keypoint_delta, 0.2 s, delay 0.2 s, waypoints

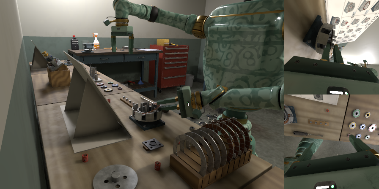R -102 81 977, 0 100 0, -78 0 63, 110. L 79 263 672, -94 25 22, -24 -97 6, 13. Base. Camera 342, 1 31 95, 100 -2 0

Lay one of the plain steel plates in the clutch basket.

R500500500500500500500500499 L523443465504547473522550479 B500500500
